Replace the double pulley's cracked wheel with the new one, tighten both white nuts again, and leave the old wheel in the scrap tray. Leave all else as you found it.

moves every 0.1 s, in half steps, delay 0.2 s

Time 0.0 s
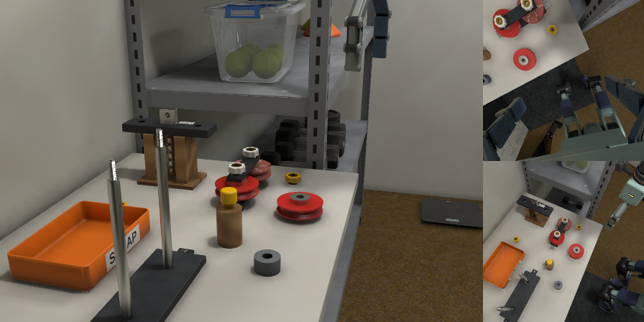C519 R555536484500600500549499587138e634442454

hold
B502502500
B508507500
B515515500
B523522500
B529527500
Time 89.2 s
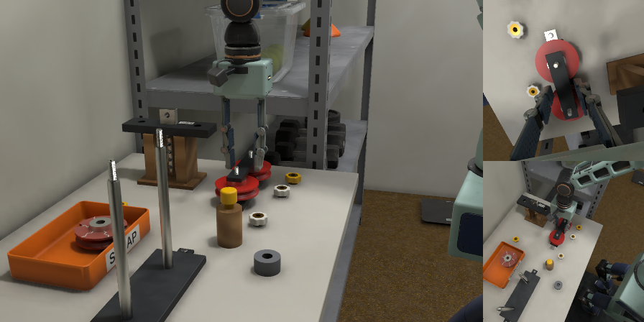C519 R501579488500600500404500528041e571456475

R509458440500476500500e527476470
R513484414500476500500e517480468
R518516402500474500500e504488472
R517536403500474500500
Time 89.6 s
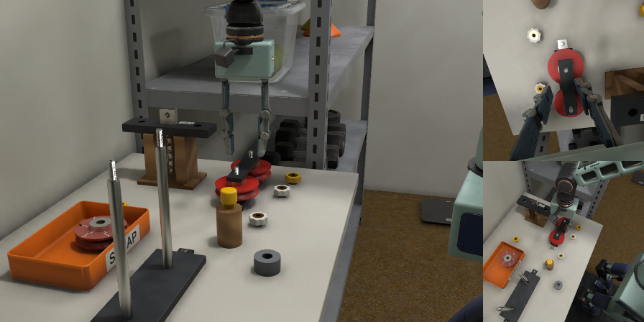C519 R502569480500600500401500513044e576452470

R513548414499474499500
R511554432499474499500
R507548455499478499500
R504536477499486501500
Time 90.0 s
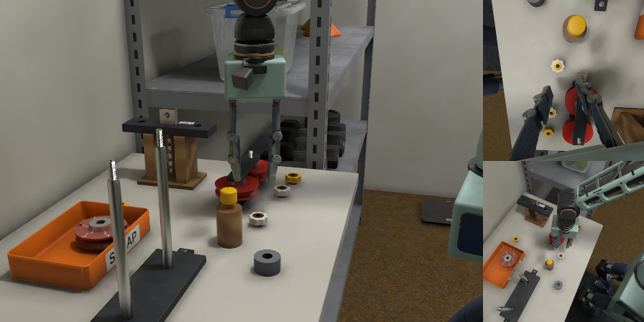C519 R506576460500600501400500494044e574451466

R502520493499492501500
R501508499
hold
hold
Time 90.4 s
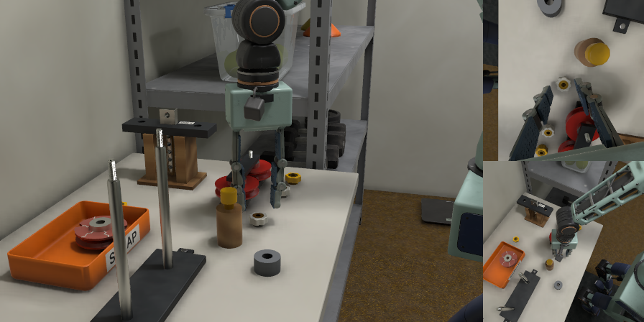C519 R507584454500600500402500481044e569453467

R500512500
R501524501500502500500
R501528501
R500522500
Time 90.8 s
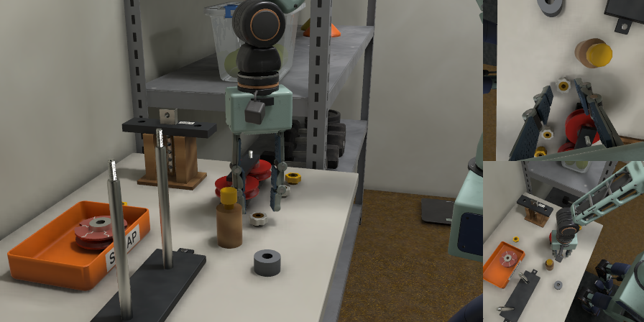C519 R507585454500600500402500481044e568454467

R500516500
R499510501
hold
hold
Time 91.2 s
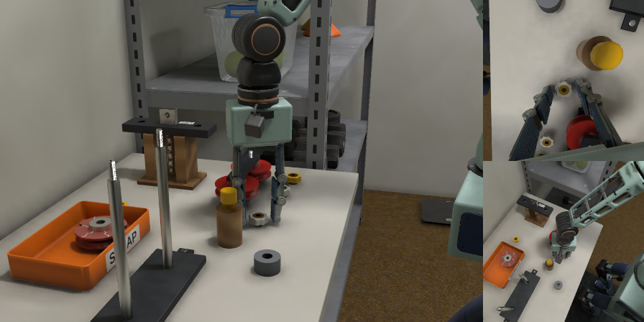C519 R507590454500600500402500482044e565456468

R500500500500500500476
hold
hold
hold
hold
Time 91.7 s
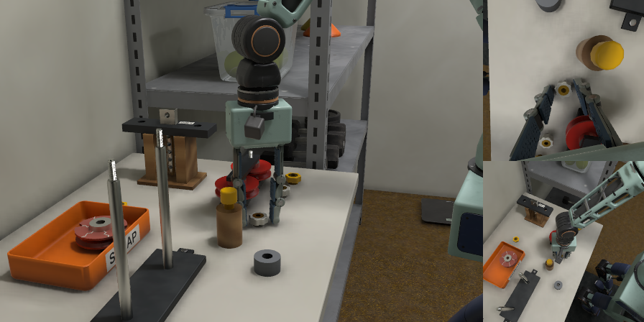C519 R507590454500600500402500482037e565456469

hold
hold
R500500500500500500490
hold
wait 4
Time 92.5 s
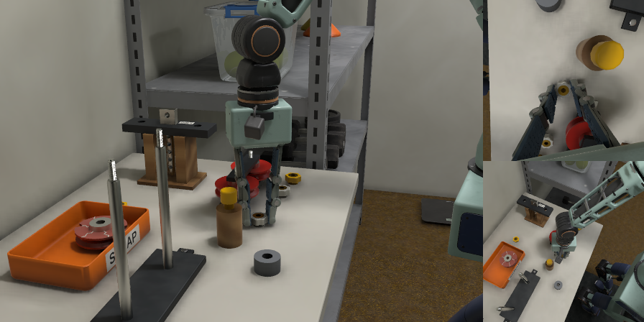C519 R507590454500600500402500482028e565456469

hold
hold
R500486500500492500500
R500470503500482500500
R499444514500474500500
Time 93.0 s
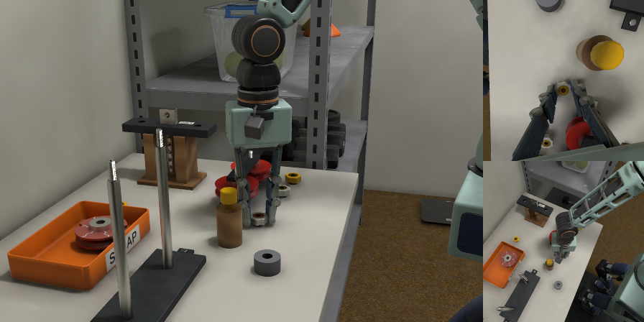C519 R507590454500600500402500482028e565456469

R499426531500466500500
R498424554500462500500
R496434575500462500500
R495452592499462499500
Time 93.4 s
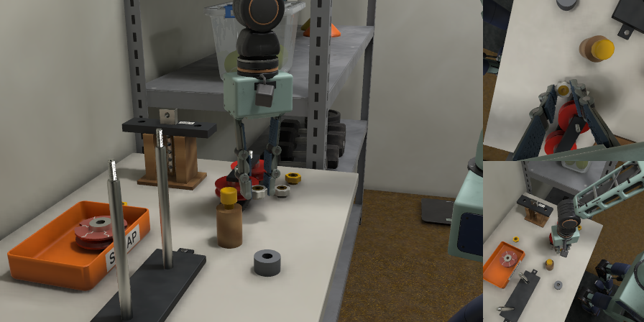C519 R507577459500600500408500461028e573453468

R495468600500464500500
R495486603500464500500
R493498602501462501500
R495508589501462501500
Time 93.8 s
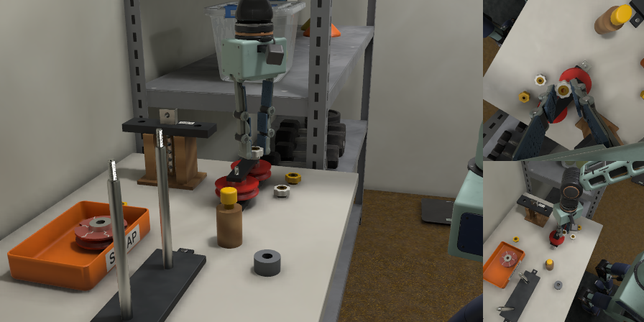C519 R506568479500600500423500437028e580452474

R496512575503464500500
R497514549503474500500
R499514525501484499500
R501508510500492500500
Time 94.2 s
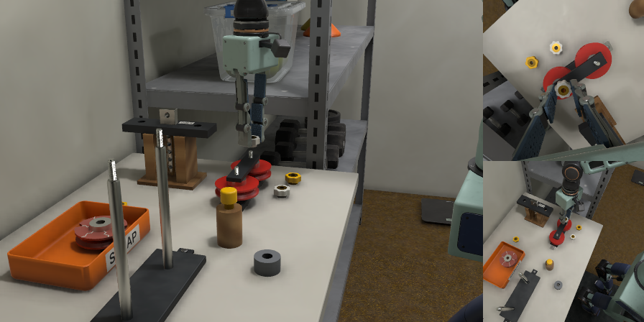C519 R505570496500600500442500418028e582458486

hold
R500500500501500501500
hold
hold
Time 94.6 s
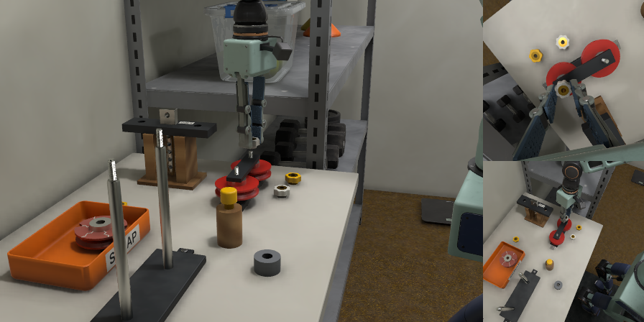C519 R505571499500600500447500415028e581460488

hold
R499502499
R499506499
R500508500
R500508500
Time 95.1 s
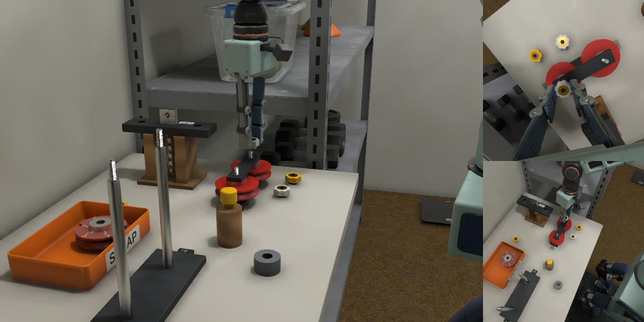C519 R505571498500600500447500415028e581460488

R500508500
R500510500
R500510500
R501510501
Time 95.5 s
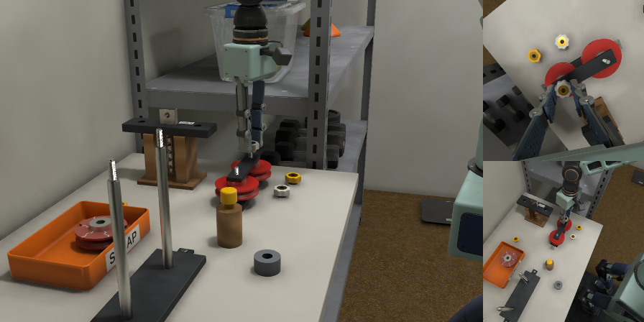C519 R504573498500600500447500415028e581460489

R501508501
R500508500
hold
hold
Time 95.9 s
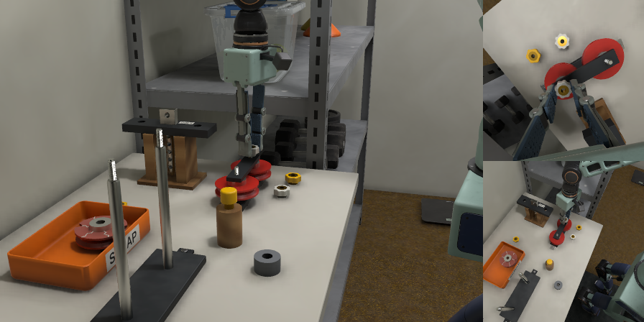C519 R504575499500600500447500415028e580461489

R500502500500516500500
R500502500499536499500
R500502500499566499500
R500502500500594500500
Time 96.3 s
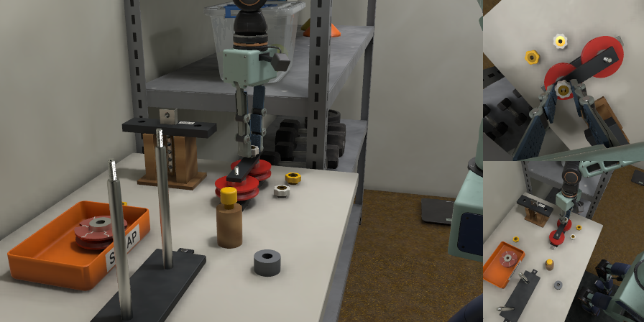C519 R504575498500600500440500420028e580461489

R500502500500608500500
R500502500499608499500
R500502500499608499500
R500502500500608500500
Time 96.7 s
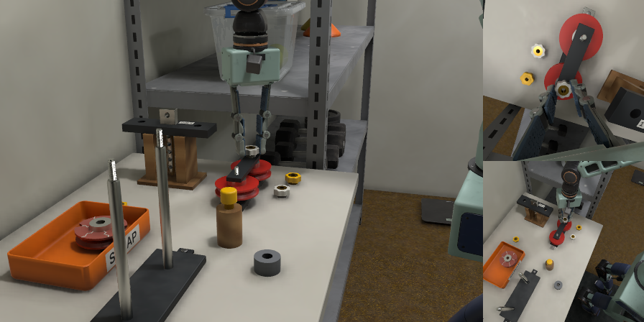C519 R504575498500600500403500477028e577458483

R500502500500608500500
R500502500500608500500
R500502500500608500500
R500502500500608500500
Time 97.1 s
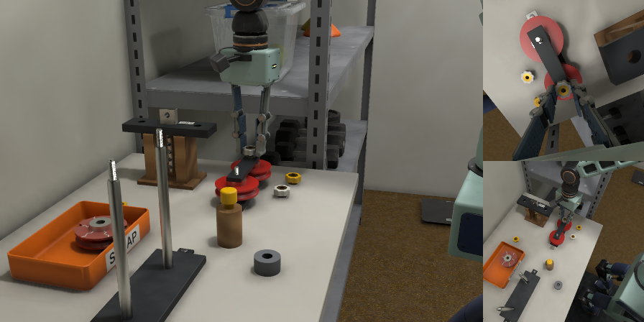C519 R505575498500600500411500545028e574456477

R499502501500608500500
R499502501500608500500e489498485
R499502501500606500500
R499502501500608500500
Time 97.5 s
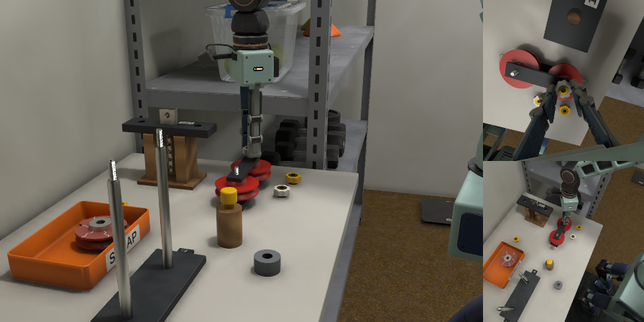C519 R505575498500600501481500598028e571455471

R499502501500610500500
R499502501499608501500
R499502501499606501500
R499502501500606500500
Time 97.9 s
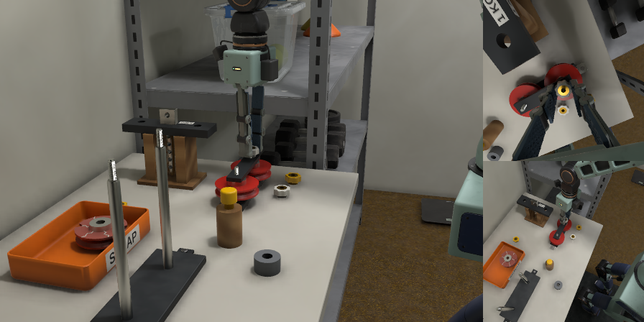C519 R505575498500600501559499581028e568454467

R499502501500608500500
R499502501499610501500
R499502501499608501500
R499502501500608500500
